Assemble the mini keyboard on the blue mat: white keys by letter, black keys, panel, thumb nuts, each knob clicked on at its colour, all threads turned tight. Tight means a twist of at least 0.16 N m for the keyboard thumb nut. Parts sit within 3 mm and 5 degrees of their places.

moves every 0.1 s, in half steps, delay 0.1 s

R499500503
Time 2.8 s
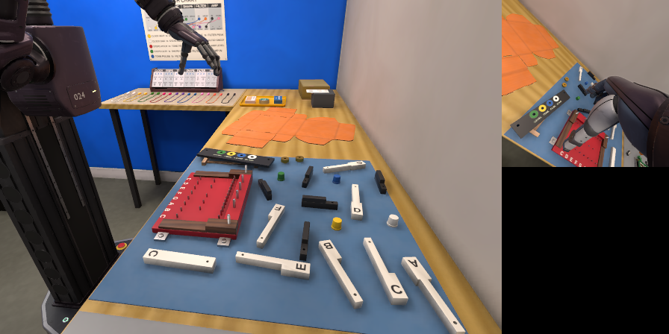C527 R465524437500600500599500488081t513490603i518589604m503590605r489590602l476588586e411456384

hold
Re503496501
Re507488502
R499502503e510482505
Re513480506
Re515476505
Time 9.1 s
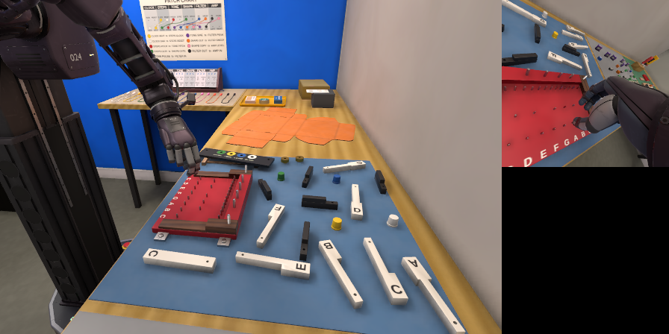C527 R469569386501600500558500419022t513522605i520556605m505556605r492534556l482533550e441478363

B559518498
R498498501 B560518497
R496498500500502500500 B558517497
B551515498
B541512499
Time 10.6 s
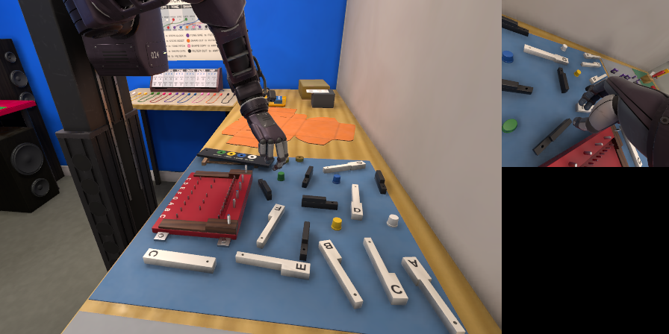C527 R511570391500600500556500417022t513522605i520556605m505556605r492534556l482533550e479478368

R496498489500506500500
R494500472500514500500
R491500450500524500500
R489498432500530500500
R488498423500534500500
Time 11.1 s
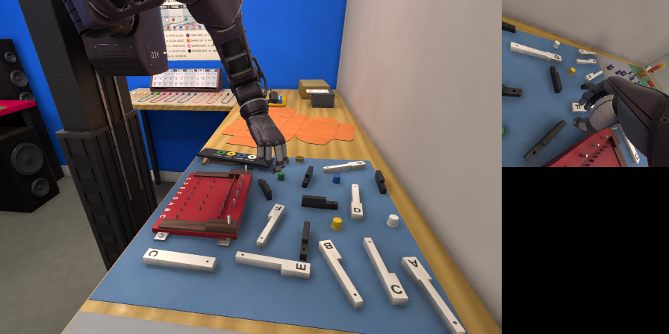C527 R510570384500600500547500412022t513522605i520556605m505556605r492534556l482533550e475478363

R486498420500538500500e459510456
R486498420498538501500e457514456
R486500420498536501500e463512465
R485500418497536499500e464510469
R486502420499538498500e472506477
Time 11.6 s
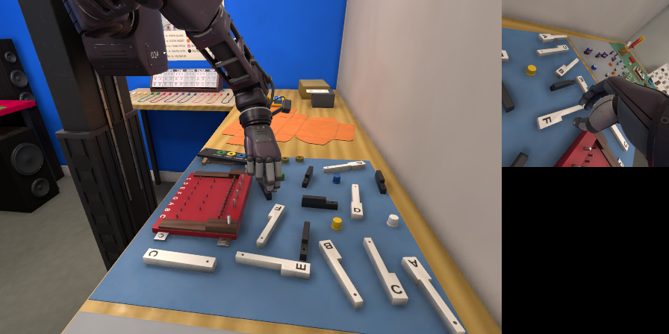C527 R507570364500600500517500401022t513522605i520556605m505556605r492534556l482533550e465480354

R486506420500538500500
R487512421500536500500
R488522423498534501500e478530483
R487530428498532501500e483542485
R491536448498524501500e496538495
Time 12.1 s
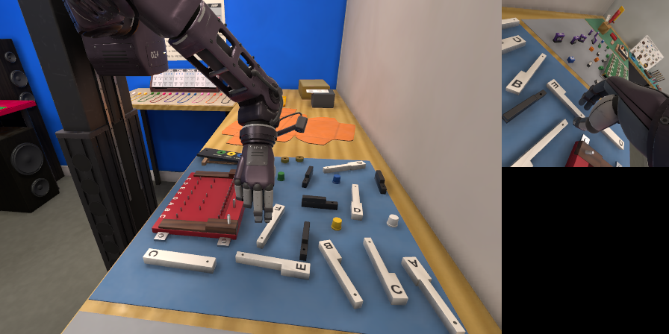C527 R504574343500600500486500401022t513522605i520556605m505556605r492534556l482533550e459486349

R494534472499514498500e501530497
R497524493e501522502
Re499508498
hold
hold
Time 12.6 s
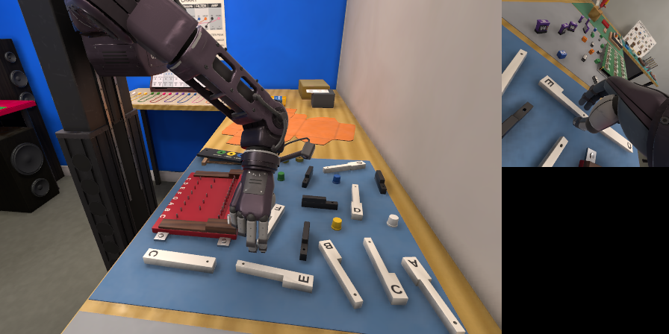C527 R503579338500600500477500403022t513522605i520556605m505556605r492534556l482533550e460490349

hold
R502492489500502500500
R503488475500506500500
R506490455500510500500
R506496442500512500500
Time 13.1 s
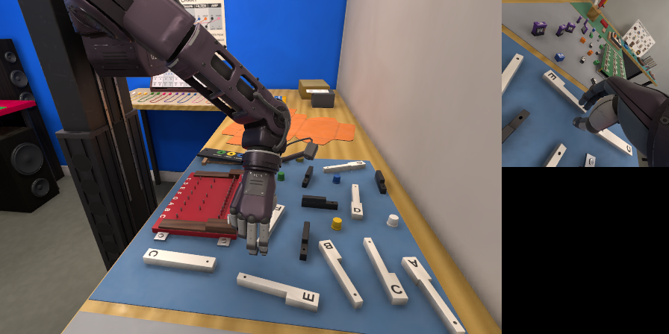C527 R504578333500600500473500404022t513522605i520556605m505556605r492534556l482533550e459490348

R506506448498510501500
R503512464498508501500e498528501
R503508486
R498502494
hold
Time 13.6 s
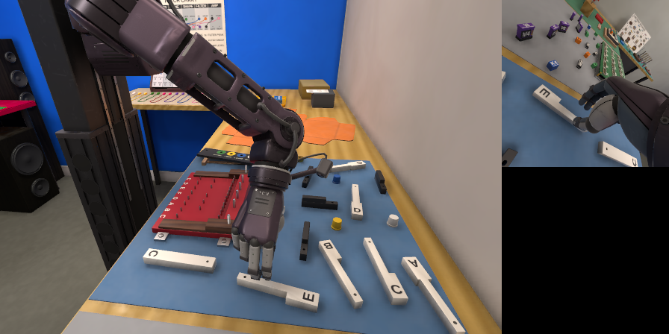C527 R505580324500600500468500405022t513522605i520556605m505556605r492534556l482533550e459494349

hold
R499510503
R499524503
R499534503501500497500
R499534503e501532504
R498528501
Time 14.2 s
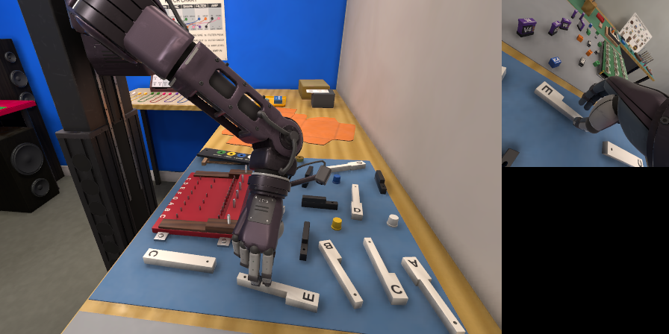C527 R505585325501600500468500405022t513522605i520556605m505556605r492534556l482533550e460498350

R496518501
R499508503
hold
hold
hold
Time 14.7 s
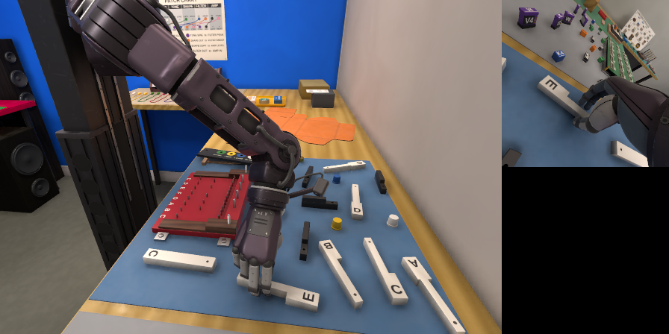C527 R505588325501600500468501405022t513522605i520556605m505556605r492534556l482533550e460501350

R498500501498500501500t500506500i500495500m500495500
R498500501499500503500
Rt500506500i500495500m500494500
Rt500505500i500495500m500494500
Rt500502500i500495500m500496500
Rt500503499i500499500m500498499
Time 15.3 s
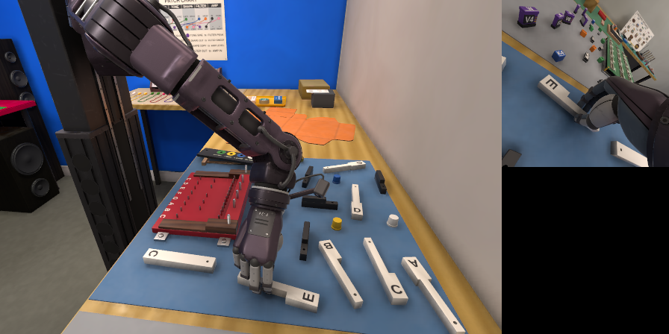C527 R505589324500600500468500405010t513527605i520550606m505549606r492534556l482533550e460501350

Rt500509497i499497499m500497498r500500499
R499496503t501515495i499495498m500494497r500500497l500500498
R499476503t502517494i499493497m499492496
R500452504500494500500
R497428514500476500500i499492497m499491496r500500498l501500498
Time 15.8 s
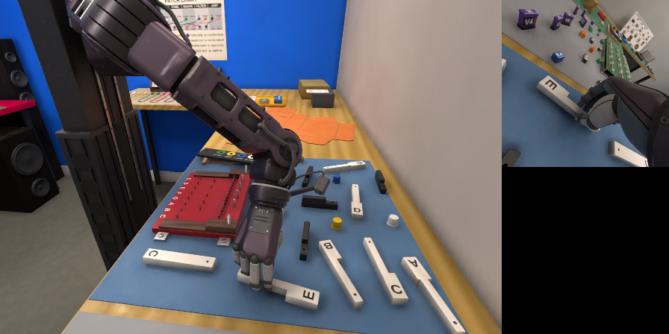C527 R505583325500600500471500404008t513529605i520550605m505549605r492534553l482533548e459498349

R495418526500458500500r500500498
R495432536500442500500r500500498l501500498
R494456541500434500500
R493478543500432500500t501516494r500500498l500500498
R491490544500432500500e436506480
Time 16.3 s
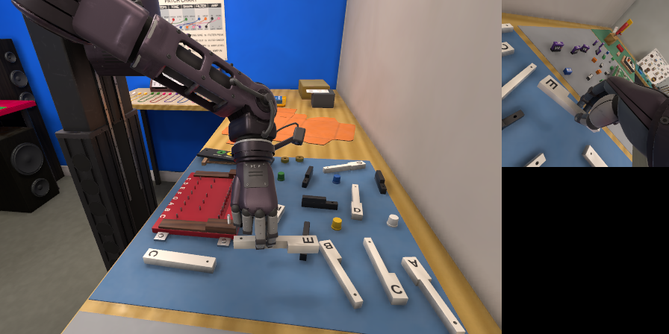C527 R504571333500600499516499401008t513529605i520549605m505549605r492534550l483533545e445490341

R489496545502430499500e434518480
R489498543502430499500r500501498l500501499e433518483
R488498546500430500500
R486498546500432500500
R486500548500432500500
